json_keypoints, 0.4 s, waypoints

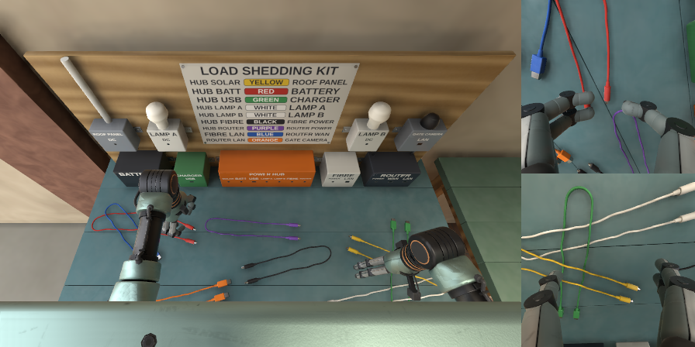R 260 -342 77, 0 0 -100, 0 100 0, 126, tips 0 -75 146, 12 74 147, -12 74 147. L 415 238 53, 0 0 -100, 90 -44 0, 34, tips 0 26 130, 12 -25 131, -12 -25 131. Base. Head 0 58. Camera 119 -1 817, 52 0 -85, 0 -100 0
{"right": {"points": [259.2, -342.2, 197.3, 259.8, -415.1, 77.2, 259.3, -269.0, 77.4], "thumb": [0.0, -74.9, 145.6], "index": [11.5, 73.7, 146.7], "middle": [-11.5, 73.7, 146.7]}, "left": {"points": [414.6, 237.9, 172.9, 439.1, 226.1, 53.0, 390.5, 249.7, 52.9], "thumb": [0.0, 26.3, 129.8], "index": [11.5, -24.9, 130.5], "middle": [-11.5, -24.9, 130.5]}, "base": [0.0, 0.0, 0.000], "head": [0.001, 1.020]}

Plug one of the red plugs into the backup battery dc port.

{"right": {"points": [260.4, -342.1, 197.0, 260.7, -415.0, 76.9, 260.2, -268.9, 77.1], "index": [11.5, 73.6, 146.8], "middle": [-11.5, 73.6, 146.8]}, "left": {"points": [415.4, 238.0, 133.6, 435.0, 228.6, 13.7, 396.2, 247.5, 13.6], "thumb": [0.0, 20.3, 129.4], "index": [11.5, -18.5, 130.5], "middle": [-11.5, -18.5, 130.5]}, "head": [-0.001, 1.018]}
